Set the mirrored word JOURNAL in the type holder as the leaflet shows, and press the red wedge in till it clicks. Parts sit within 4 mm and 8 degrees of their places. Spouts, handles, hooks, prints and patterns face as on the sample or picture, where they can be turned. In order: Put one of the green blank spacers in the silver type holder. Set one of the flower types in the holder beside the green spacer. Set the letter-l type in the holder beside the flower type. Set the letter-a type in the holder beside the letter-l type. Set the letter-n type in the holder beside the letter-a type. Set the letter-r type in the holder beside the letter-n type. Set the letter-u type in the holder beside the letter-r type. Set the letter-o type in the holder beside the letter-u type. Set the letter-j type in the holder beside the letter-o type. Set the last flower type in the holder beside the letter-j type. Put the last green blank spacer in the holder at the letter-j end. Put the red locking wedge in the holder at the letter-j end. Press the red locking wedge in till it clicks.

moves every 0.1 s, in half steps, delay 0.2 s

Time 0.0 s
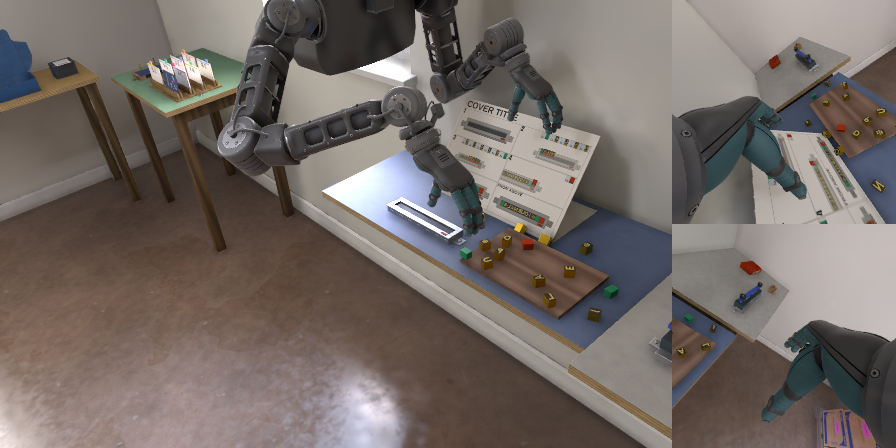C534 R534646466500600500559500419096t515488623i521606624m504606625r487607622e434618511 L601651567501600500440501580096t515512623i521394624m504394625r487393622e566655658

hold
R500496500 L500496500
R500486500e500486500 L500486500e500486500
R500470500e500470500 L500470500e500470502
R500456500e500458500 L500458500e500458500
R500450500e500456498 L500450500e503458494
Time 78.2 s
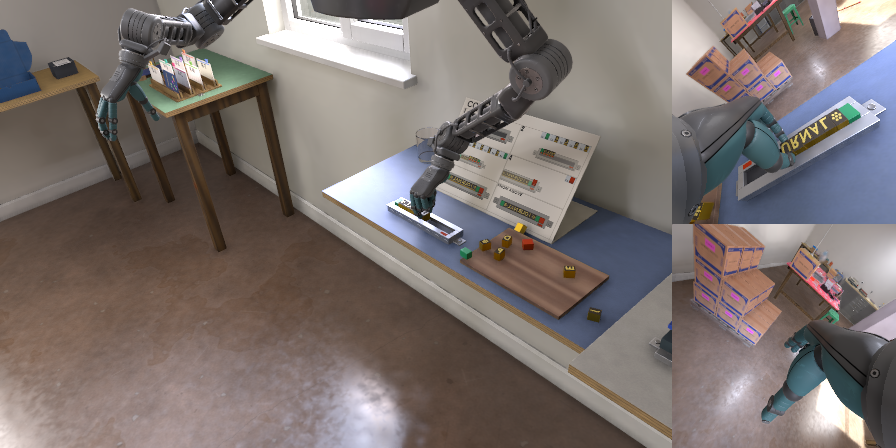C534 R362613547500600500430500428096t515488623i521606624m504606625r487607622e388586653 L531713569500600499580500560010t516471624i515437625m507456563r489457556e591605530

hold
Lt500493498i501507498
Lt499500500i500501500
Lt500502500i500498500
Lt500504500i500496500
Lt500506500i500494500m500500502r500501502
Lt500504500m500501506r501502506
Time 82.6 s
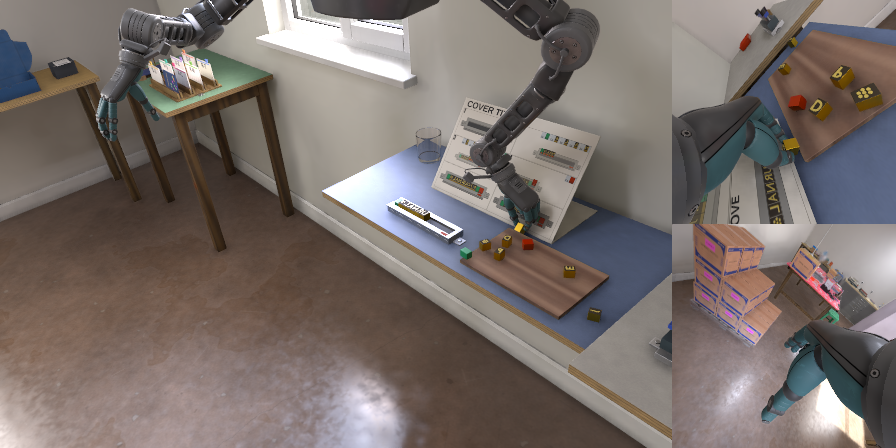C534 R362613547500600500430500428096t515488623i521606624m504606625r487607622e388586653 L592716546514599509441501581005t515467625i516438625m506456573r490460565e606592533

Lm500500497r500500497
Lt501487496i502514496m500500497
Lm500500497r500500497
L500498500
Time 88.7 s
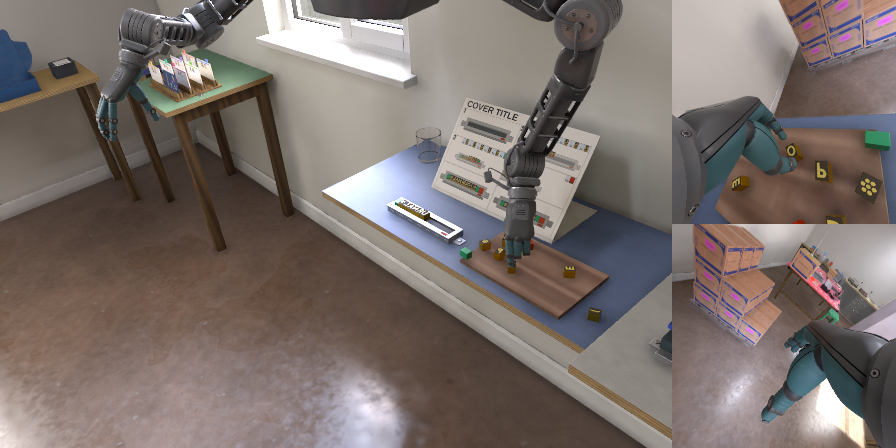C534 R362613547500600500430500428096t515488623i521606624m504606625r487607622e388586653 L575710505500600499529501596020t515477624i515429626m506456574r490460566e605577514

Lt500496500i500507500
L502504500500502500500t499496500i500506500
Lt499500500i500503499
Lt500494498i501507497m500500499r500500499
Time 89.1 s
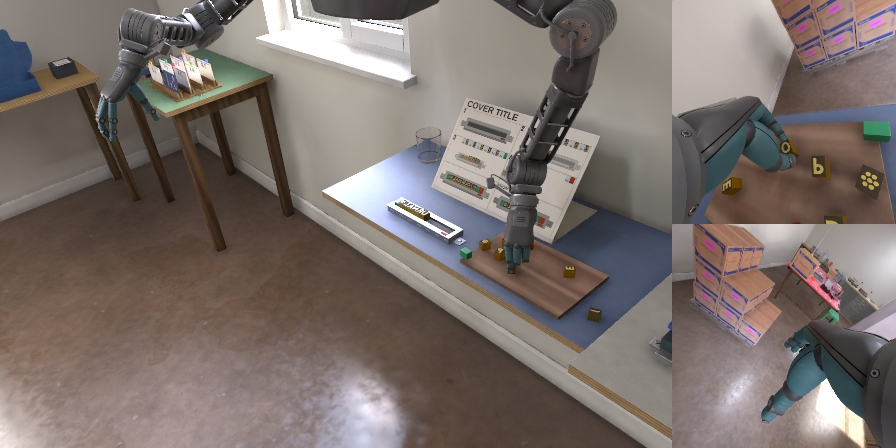C534 R362613547500600500430500428096t515488623i521606624m504606625r487607622e388586653 L575713505499600499532501595011t515472624i515435626m506456574r490460566e604580515

Lt501488497i502512496m500500497r500500497
Lt502485496i502514496
Lm500500497r500500497
Lt501485496i502514496m500500497r500500497
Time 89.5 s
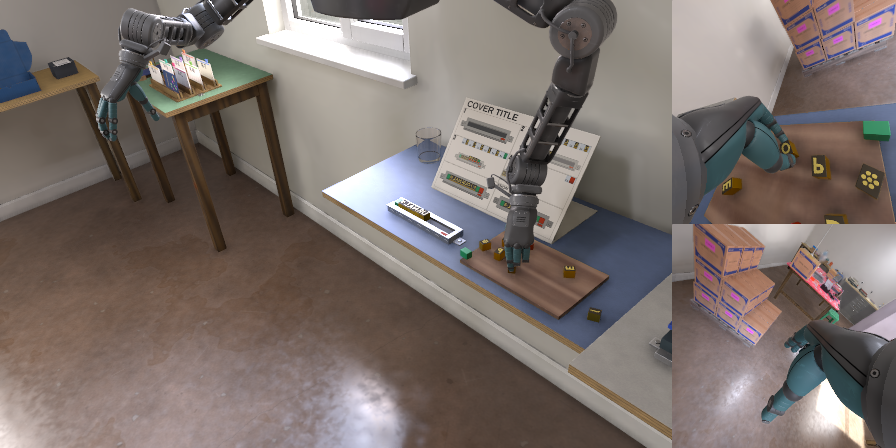C534 R362613547500600500430500428096t515488623i521606624m504606625r487607622e388586653 L575713505500600499533501595010t515472624i515437625m506456573r490460564e604580515

Lm500500497
Lm500500497r500500497
L500498500
L500488500t502485496m500500497r500499497
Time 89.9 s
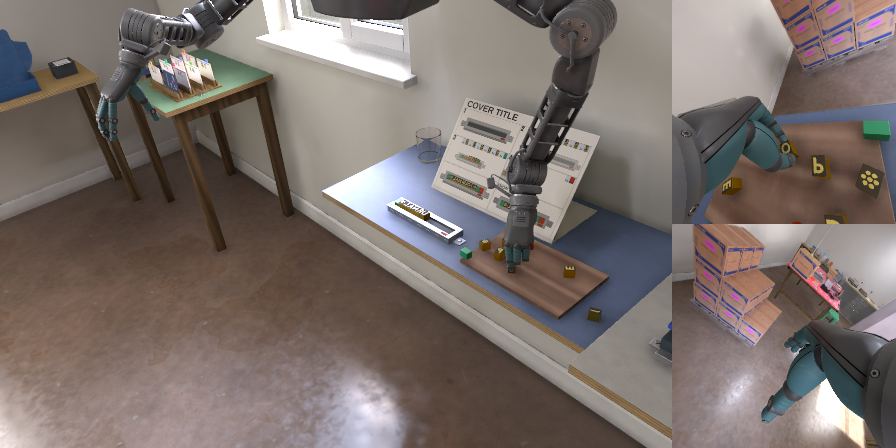C534 R362613547500600500430500428096t515488623i521606624m504606625r487607622e388586653 L575713505500600499533501595010t515472624i515437626m506456570r490460561e604580515

L498474500
L495454505500502500500
L486442518502506500500m500500497r500499499
L467456547504514499500
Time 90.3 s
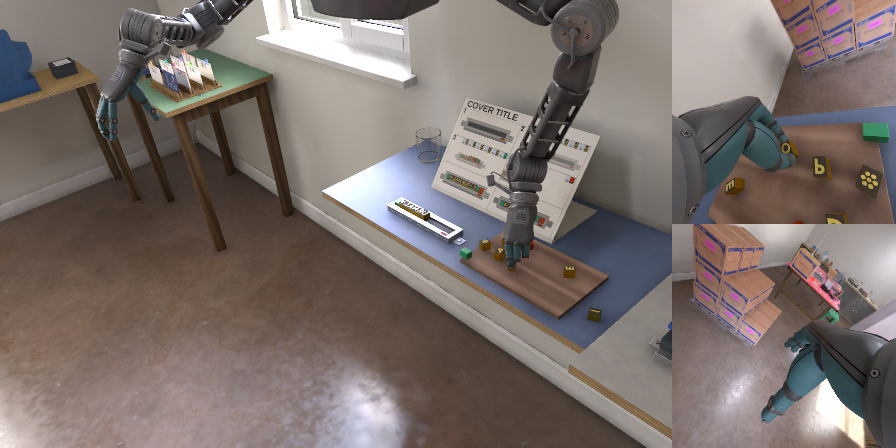C534 R362613547500600500430500428096t515488623i521606624m504606625r487607622e388586653 L575709505500600499533501594010t515472624i515437626m506456566r490459557e606575513

L445480577507522497500
L429496597507526497500m500499498r500499499
L427500598507528497500
L429500598507528495500
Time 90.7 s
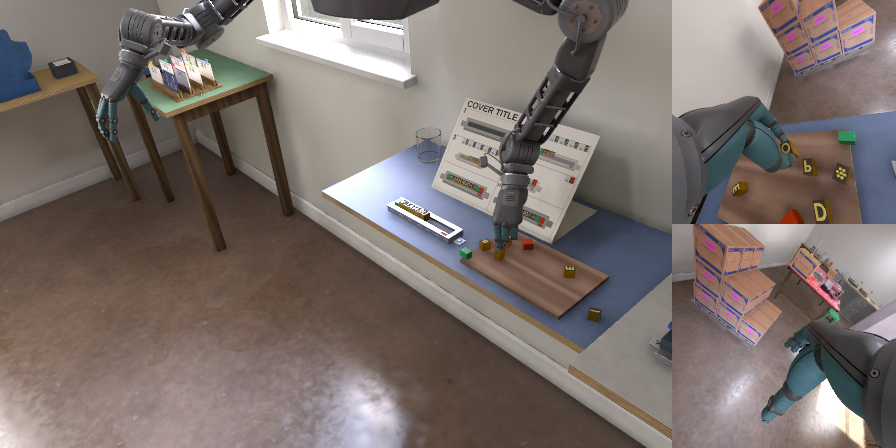C534 R362613547500600500430500428096t515488623i521606624m504606625r487607622e388586653 L569702515501600501542498591010t515472624i515437626m506456564r490458557e606572512

L429500598507528495500e487542516
L427500598509528496500
L427500596507528495500
L431500597507528493500
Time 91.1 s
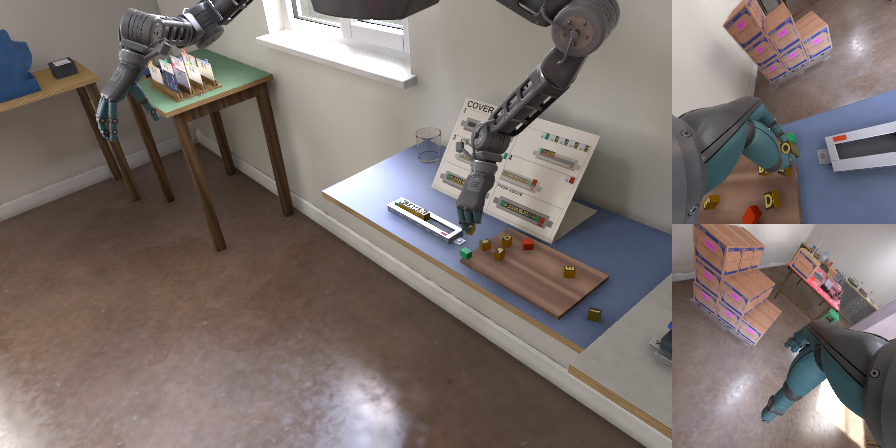C534 R362613547500600500430500428096t515488623i521606624m504606625r487607622e388586653 L554702536505600505559492580010t515472624i515437626m507455562r490457556e605580516

L432502591507526495500
L444512573505522497500
L461526554503516496500e471544523
L480532529
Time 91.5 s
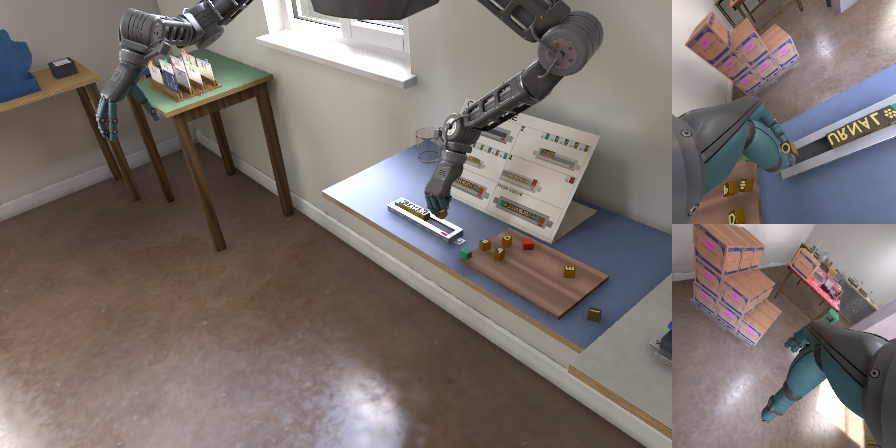C534 R362613547500600500430500428096t515488623i521606624m504606625r487607622e388586653 L537703559512599509575485565010t515471624i515437626m507455562r490457556e600593524

L492528509
L502516500
hold
L500500500
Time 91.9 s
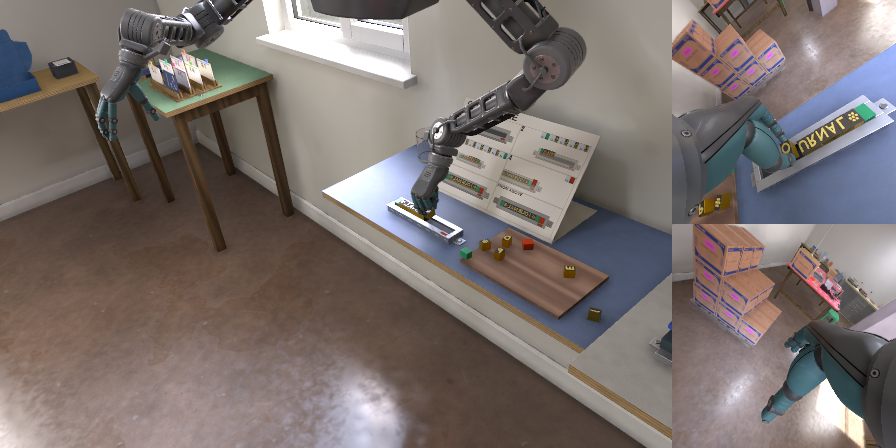C534 R362613547500600500430500428096t515488623i521606624m504606625r487607622e388586653 L534709564514599509578484561010t515471624i515437626m507455562r490457556e596598526

hold
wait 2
L500506500500498500500
L498510502500494498500
L496510501
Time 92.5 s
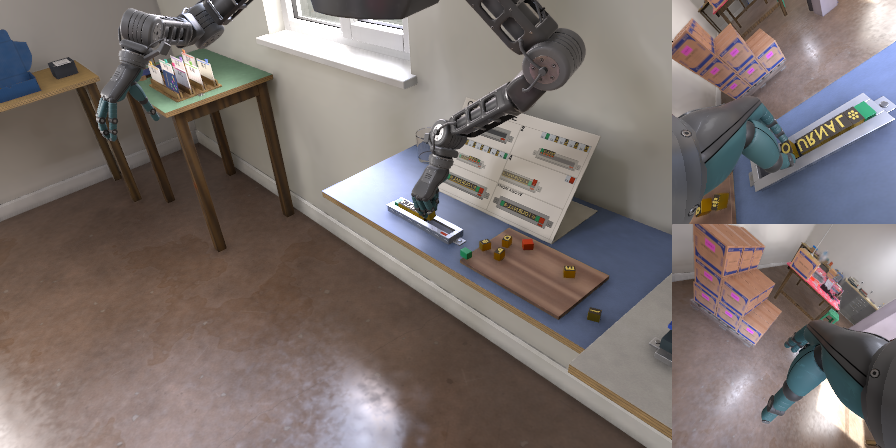C534 R362613547500600500430500428096t515488623i521606624m504606625r487607622e388586653 L534710564514599509577484561010t515471624i515437626m507455562r490457556e596599527

L496508499500498500500
L497506495500500502500
L496504497497500504500
L500506502490500510500
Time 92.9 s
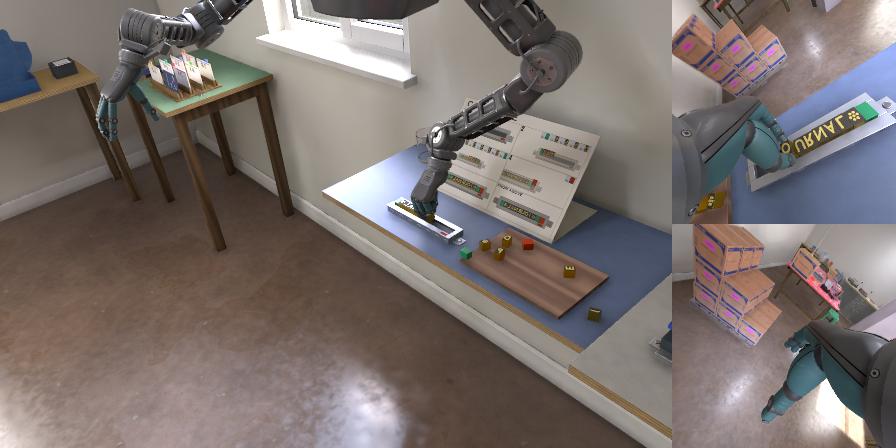C534 R362613547500600500430500428096t515488623i521606624m504606625r487607622e388586653 L533712564514599510576483563010t515471624i515437626m507455562r490457556e595600528

L503508507485498517500
L502506509486498518500
L503504507489500514500
L501502504
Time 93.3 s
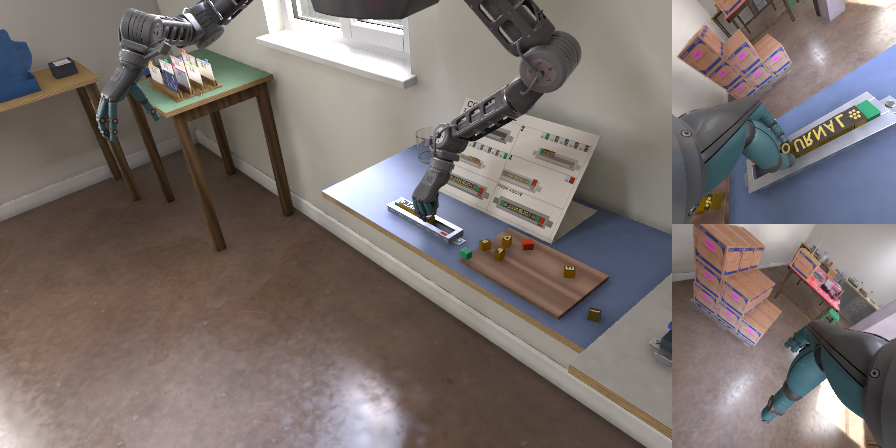C534 R362613547500600500430500428096t515488623i521606624m504606625r487607622e388586653 L533713564507600504576492564011t515472624i515438626m507455562r490457556e596601531

hold
hold
hold
hold
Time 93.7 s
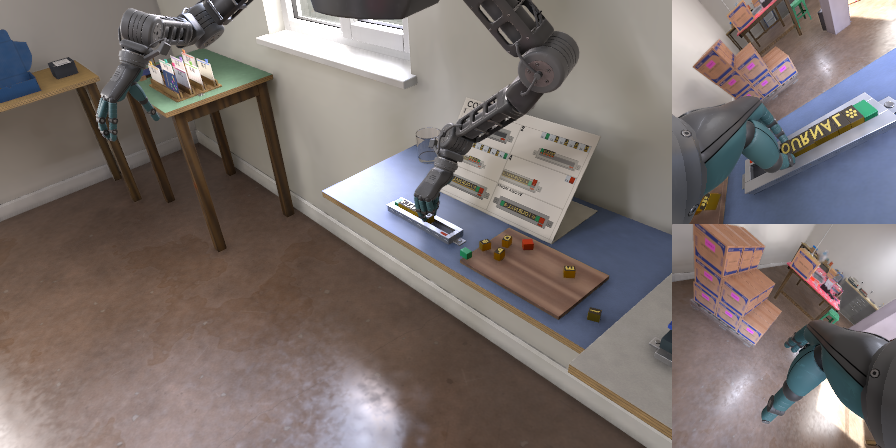C534 R362613547500600500430500428096t515488623i521606624m504606625r487607622e388586653 L534713565501600499577500564011t515472624i515437626m507455562r490457556e596602533

Lt501492498i501507498
Lt501500500i500501500
Lt500502500i500498500
Lt500504500i500496500
Lt500506500i500492500m500500502r500501502
Li500493500m500503504r500501505
Lt501502500i500496500m500501508r500502507
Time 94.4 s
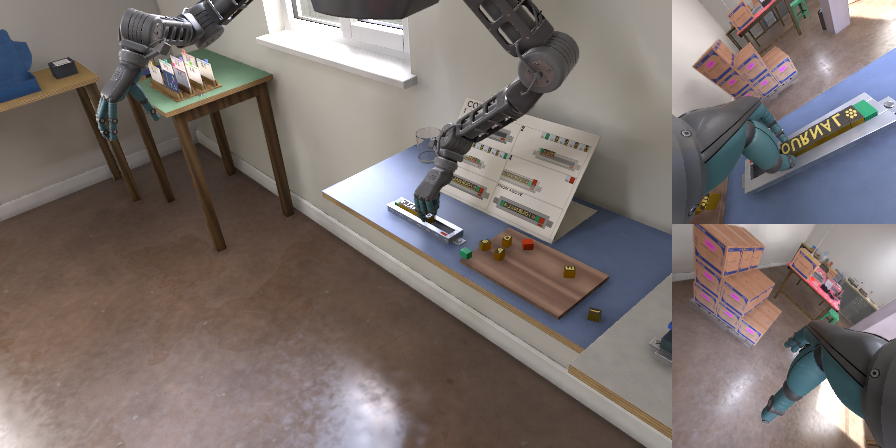C534 R362613547500600500430500428096t515488623i521606624m504606625r487607622e388586653 L533713565501600499577500564014t515474625i515435626m507455562r490457556e596602533

Lm500502508r500502506
L500494500t500499500m500500506r500501505
L500480498t500499500m500500504
L508468487500494500500r500500502
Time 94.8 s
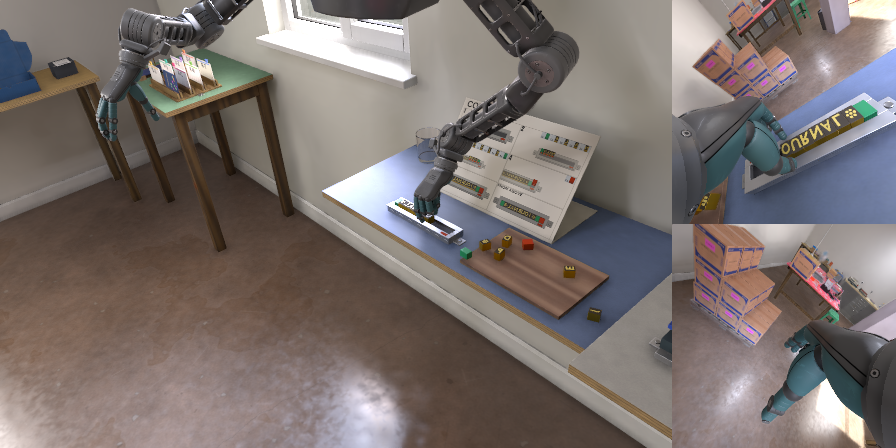C534 R362613547500600500430500428096t515488623i521606624m504606625r487607622e388586653 L533713565501600499577500564020t515478624i515429626m507457571r490460563e596602533

L522460472500484500500m500499502
L541466445500472500500
L560484418500456500500e522460470
L572498400500446500500e518462469
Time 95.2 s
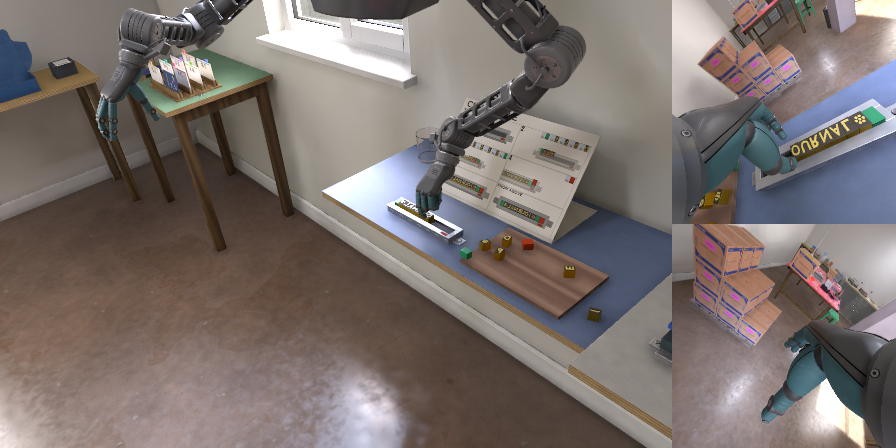C534 R362613547500600500430500428096t515488623i521606624m504606625r487607622e388586653 L535707563501600499573500568020t515477624i515429626m507457573r490460566e599598531

L575502394500444500500e517462473
L579502395500444500500e517462475
L579502395500444500500e513462474
L577502394498444500500e509464473
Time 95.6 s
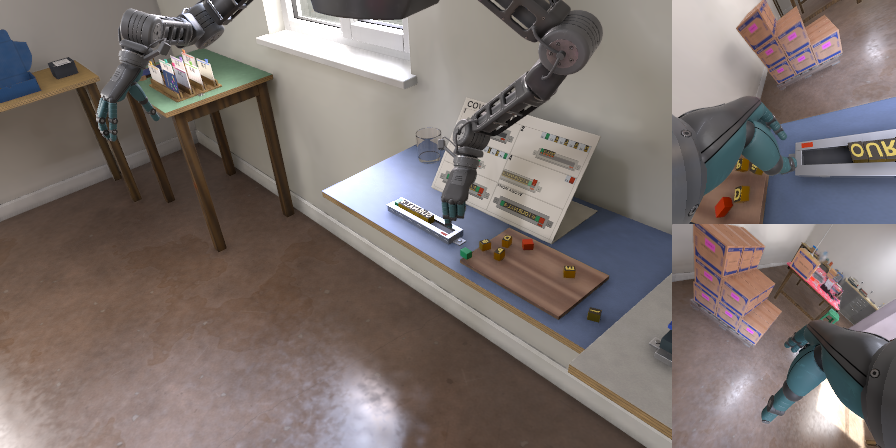C534 R362613547500600500430500428096t515488623i521606624m504606625r487607622e388586653 L552705540500600500540500592020t515477624i515429626m507456574r490460566e605587523

L576502396498444500500e505466472
L578504397500444498500
L577502394500444498500
L577502394500444500500
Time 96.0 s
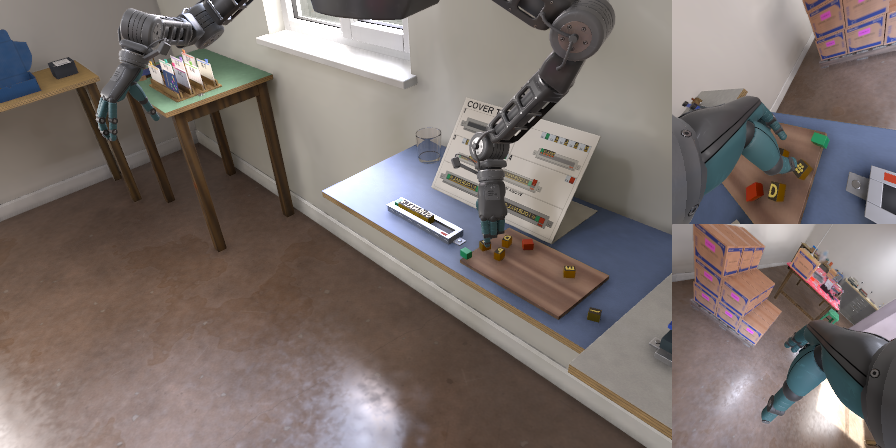C534 R362613547500600500430500428096t515488623i521606624m504606625r487607622e388586653 L566705520499600500504500600020t515477624i515429626m507456574r490460566e606581518

L576502396500444500500
L577502394498444498500
L577500394498444498500
L577500394500444498500
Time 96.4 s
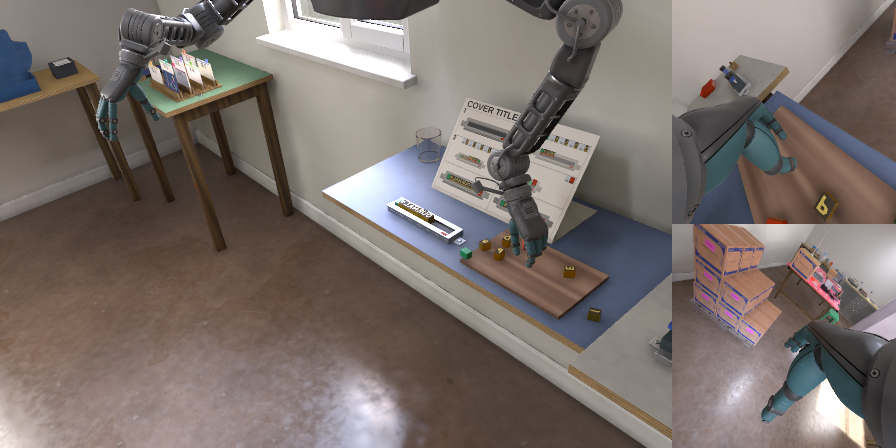C534 R362613547500600500430500428096t515488623i521606624m504606625r487607622e388586653 L584706495499600500459500591020t515477624i515429626m507456574r490460566e606574512

L577502394500444498500
L569504403498448500500
L558508419498456500500e481520490
L541516445500468498500
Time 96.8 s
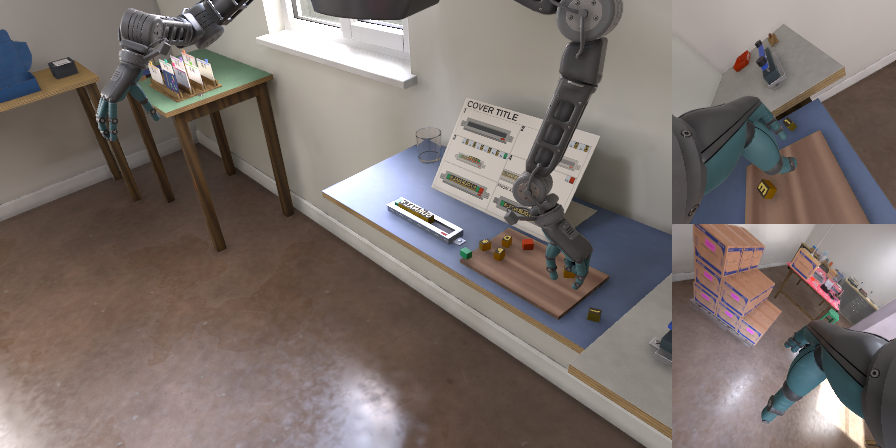C534 R362613547500600500430500428096t515488623i521606624m504606625r487607622e388586653 L600706472499600499425500567020t515477624i515429626m507456574r490460566e604574510

L522524470500484498500
L507524493500494500500
L502512500
hold
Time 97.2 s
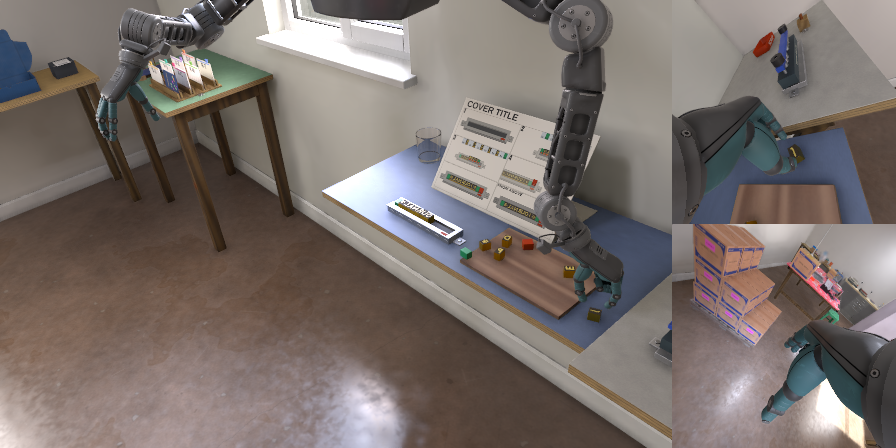C534 R362613547500600500430500428096t515488623i521606624m504606625r487607622e388586653 L608710462499600499414500551020t515477624i515429626m507456574r490460566e600580510

hold
hold
hold
hold
L500510500
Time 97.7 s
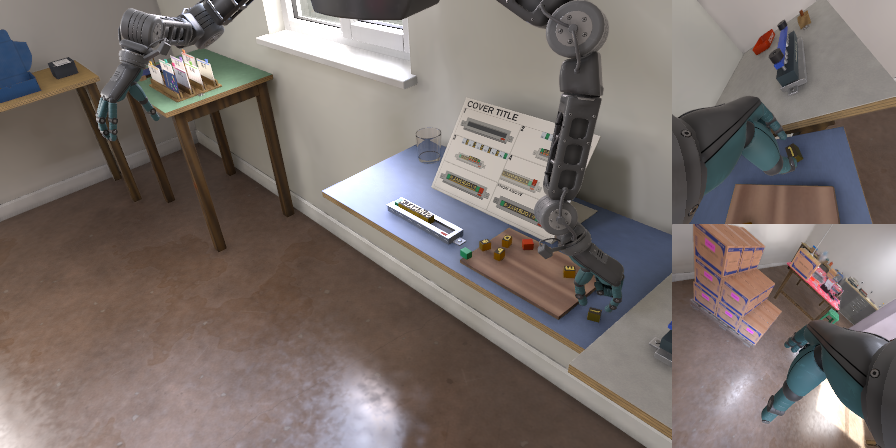C534 R362613547500600500430500428096t515488623i521606624m504606625r487607622e388586653 L608710462499600498414500551020t515477624i515429626m507456574r490460566e600580510

L500518500500500498500t500495500i500507500
L498524502
L500520500t500495500i500507500
L500512500t500495500i500507500
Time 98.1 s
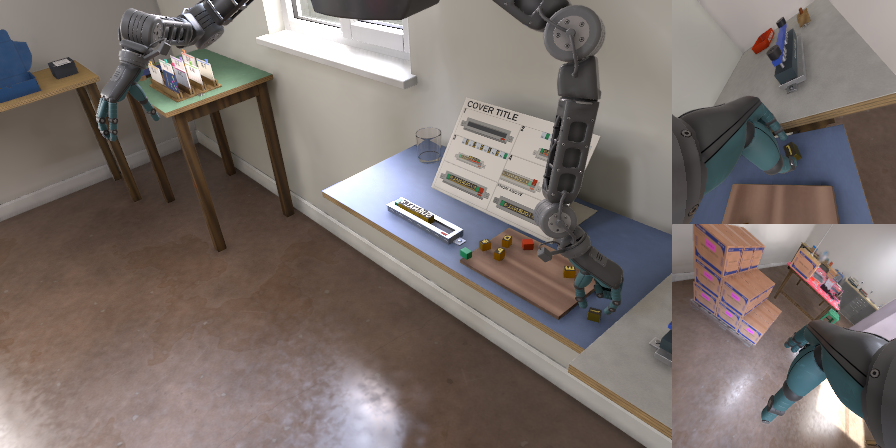C534 R362613547500600500430500428096t515488623i521606624m504606625r487607622e388586653 L608713462500600499414501551016t515475625i515432626m507456574r490460566e599582511

L500504500t499500500i500503499
Lt500495499i501507498m500500499
Lt501489497i502511496m500500497r500500497
Lt501485495i502514495
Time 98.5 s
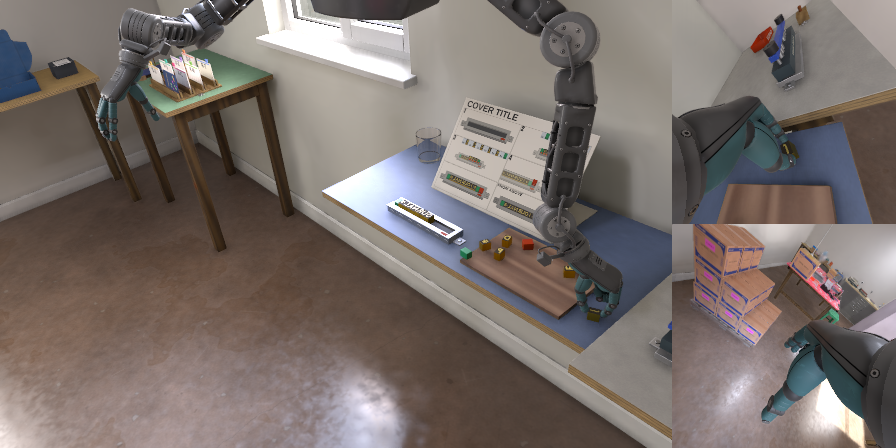C534 R362613547500600500430500428096t515488623i521606624m504606625r487607622e388586653 L608715462500600498414501551012t515473625i515437626m507456574r490460566e598585512

Lm500500497r500500497
Lt501485496i502515495m500500497r500500497
Lm500500497
Lm500500497r500500497
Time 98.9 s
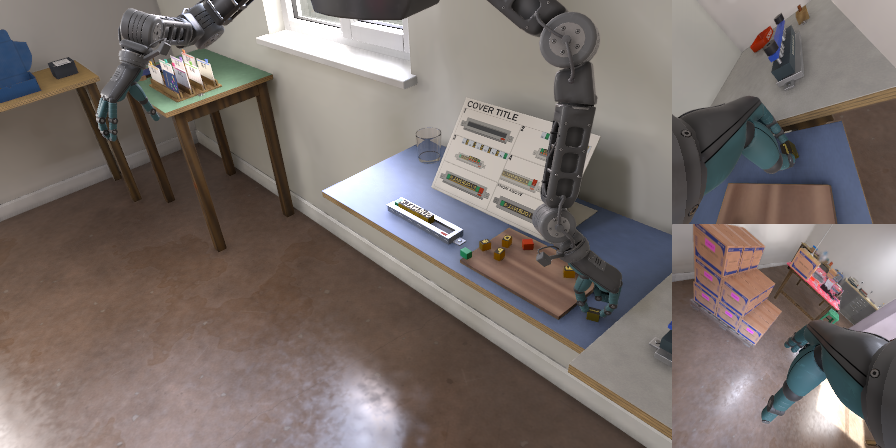C534 R362613547500600500430500428096t515488623i521606624m504606625r487607622e388586653 L608715462500600499414501551010t515472624i515438625m507456570r490460562e598586512

hold
L500498500i502514496m500500497r500499497
L500488500
L500470500
L497446504500504500500t502486496m500500497r500499498
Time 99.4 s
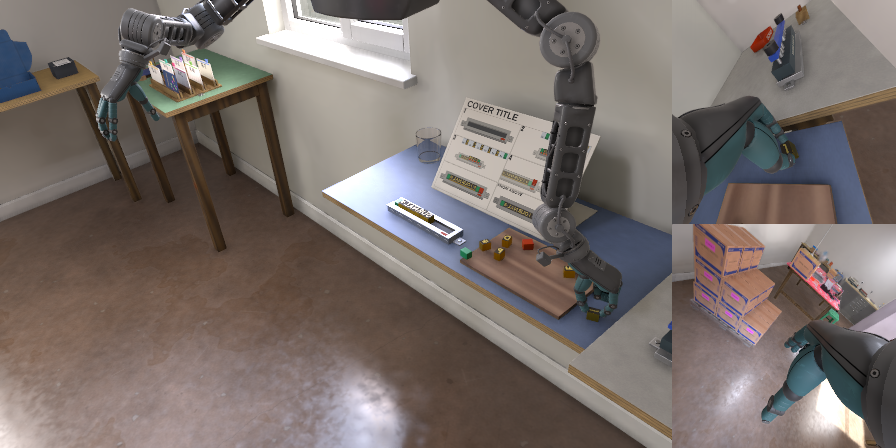C534 R362613547500600500430500428096t515488623i521606624m504606625r487607622e388586653 L608715462500600499414501551010t515472624i515437625m507456567r490460559e598585512

L489432516502512500500
L466450551504528503500
L442478583503546505500m500499499r500498499
L425496604505558505500
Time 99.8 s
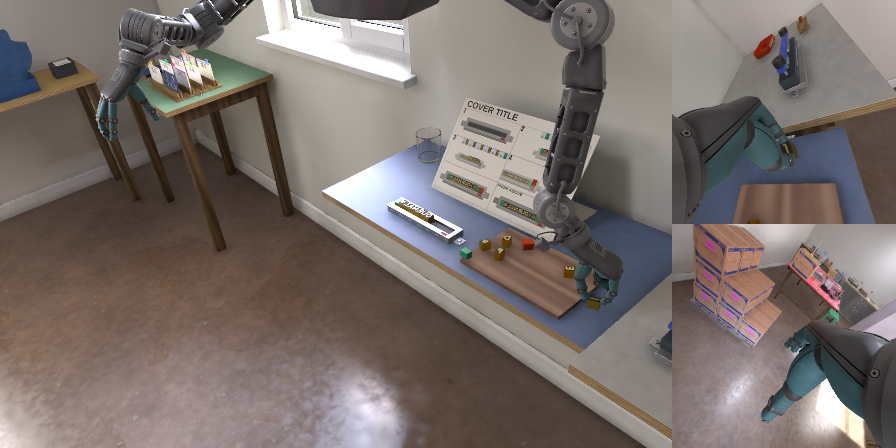C534 R362613547500600500430500428096t515488623i521606624m504606625r487607622e388586653 L607705463500600499416501554010t515471624i515437626m507456564r490458556e603574509

L421498605505560505500
L421498605505562505500
L421500607505562505500
L421500607506562503500
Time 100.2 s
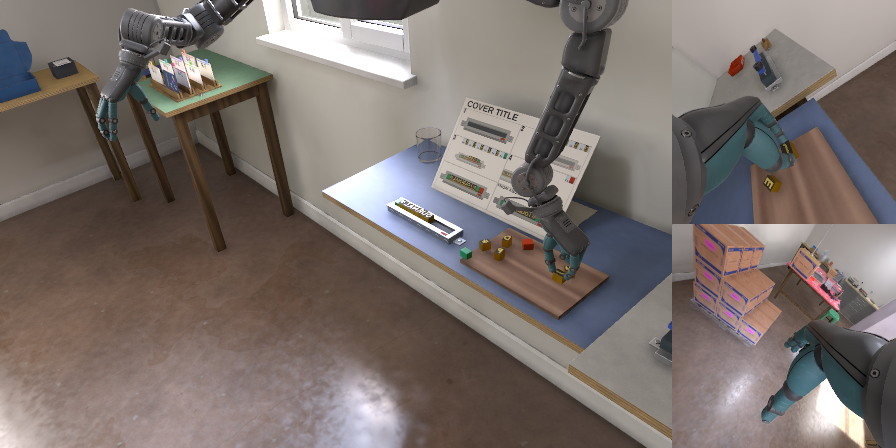C534 R362613547500600500430500428096t515488623i521606624m504606625r487607622e388586653 L590702486498600503447497585010t515471624i515437626m507455563r490456555e606568510

L421500605506562501500e501520514
L421500605506562501500e497524514
L419500605506562503500
L419500605506560501500
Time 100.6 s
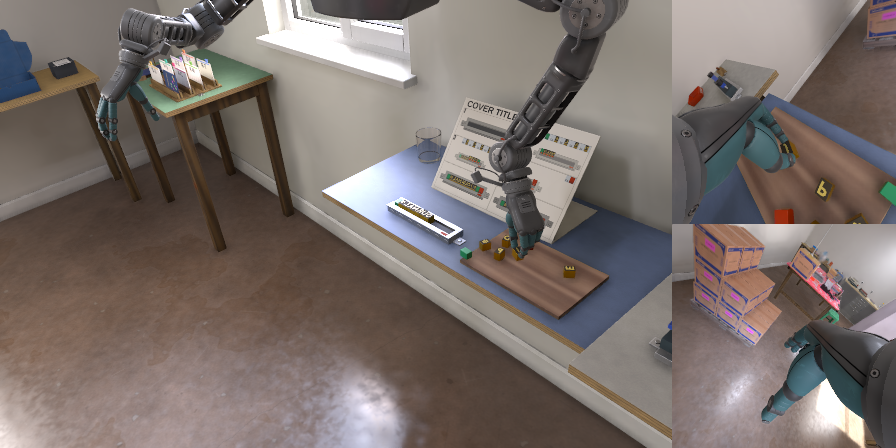C534 R362613547500600500430500428096t515488623i521606624m504606625r487607622e388586653 L574702509500600507490493599010t515471624i515437626m507455563r490456555e607573513

L421498605506560499500
L419498605506562499500
L421498607506562499500
L421500605504560499500e482546519
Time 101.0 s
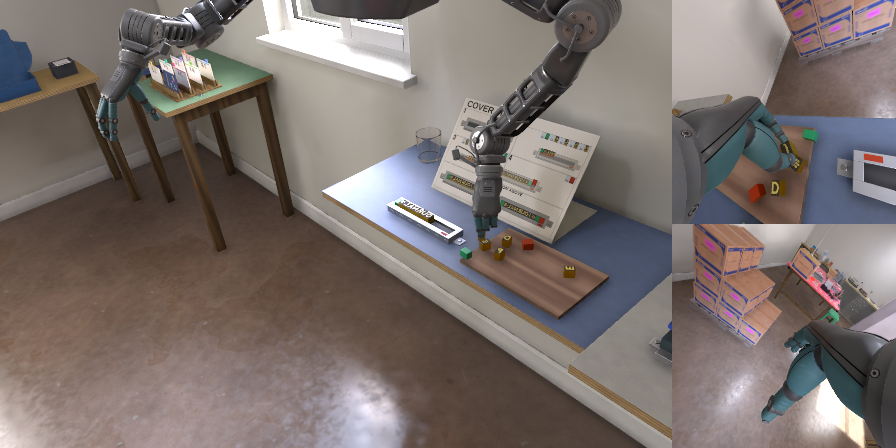C534 R362613547500600500430500428096t515488623i521606624m504606625r487607622e388586653 L557702532505599511535488593010t515471624i515437626m507455563r490456555e606580518

L424502600504558499500
L436510582504550499500
L456520563503536496500
L475530536502520498500
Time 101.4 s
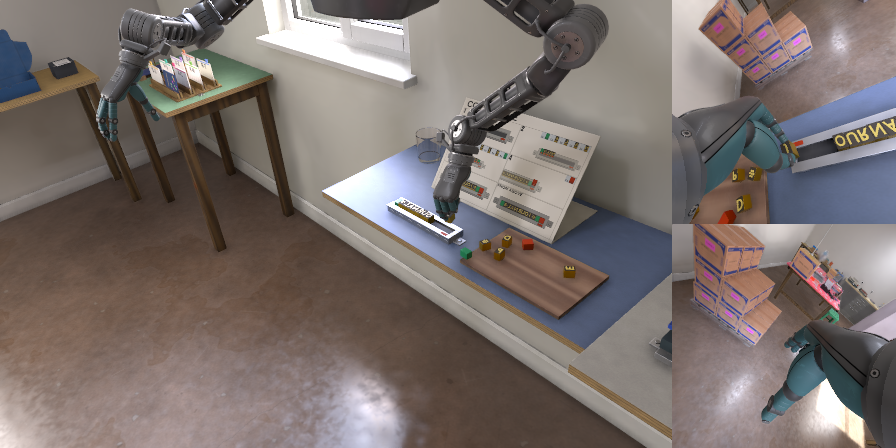C534 R362613547500600500430500428096t515488623i521606624m504606625r487607622e388586653 L543703551511599510567485573010t515471624i515437626m507455563r490456555e603588521

L489530514502508500500
L500518502
L500506500500500500500
hold
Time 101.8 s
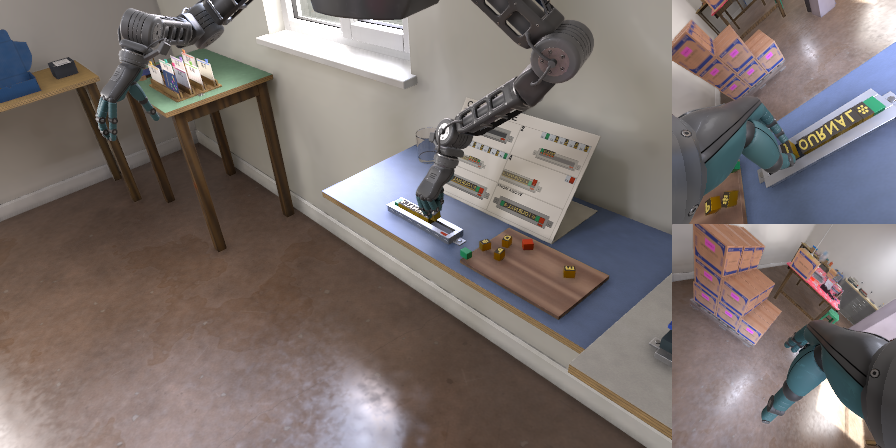C534 R362613547500600500430500428096t515488623i521606624m504606625r487607622e388586653 L537708560514599509579483559010t515471624i515437626m507455563r490456555e600595525

hold
hold
L500506500
L498514500
L496514499
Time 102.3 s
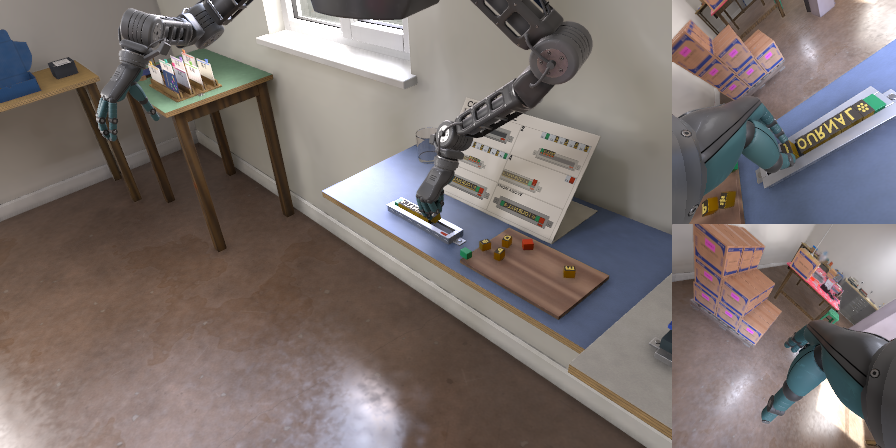C534 R362613547500600500430500428096t515488623i521606624m504606625r487607622e388586653 L537709560514599509579483559010t515471624i515437626m507455563r490456555e599596526

L496508499
L494504497498500502500
L494504497497500504500
L500506502492500511500
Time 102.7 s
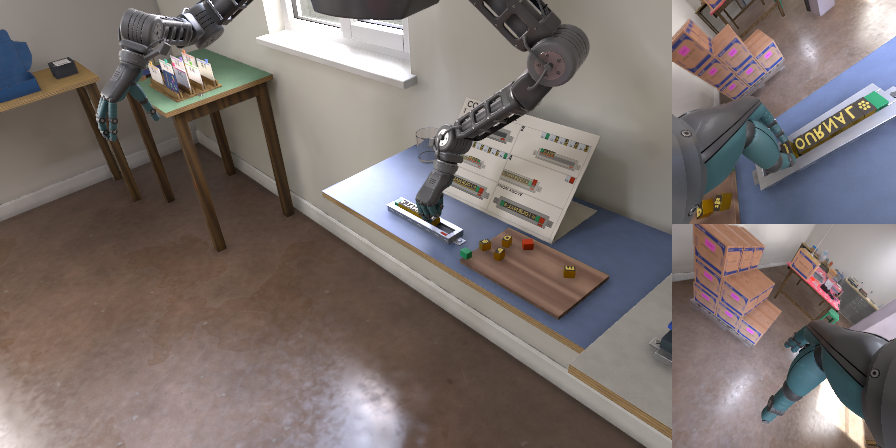C534 R362613547500600500430500428096t515488623i521606624m504606625r487607622e388586653 L536712560514599509579484559010t515471624i515437626m507455563r490456555e598597527

L503508505486500518500
L504506509486500518500
L502504509489500514500
hold
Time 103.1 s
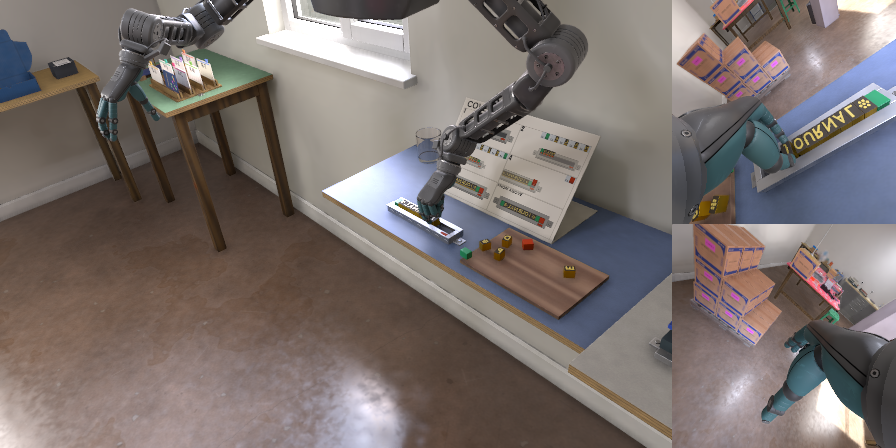C534 R362613547500600500430500428096t515488623i521606624m504606625r487607622e388586653 L536713561504600501580496560011t515472624i515438625m507455563r490456555e599598531

L502500502
Lt500484496
hold
hold
